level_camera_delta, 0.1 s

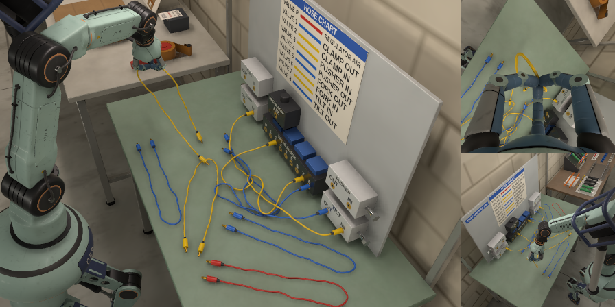R -270 818 1264, -5 91 42, 84 -19 51, 1, tips 0 -8 134, 8 5 134, -8 4 133. Base. Camera 1105, 0 70 72, 100 0 0

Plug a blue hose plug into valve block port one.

R499499503500500500499t500504497i494496495m505498497
